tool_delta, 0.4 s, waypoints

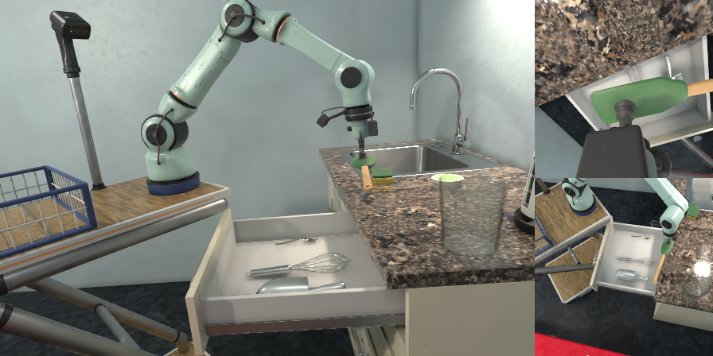R 221 204 869, 6 100 -5, -21 -3 -98, 0. Camera 509, -3 26 97, 100 10 0

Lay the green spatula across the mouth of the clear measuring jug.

R566547481503502450500
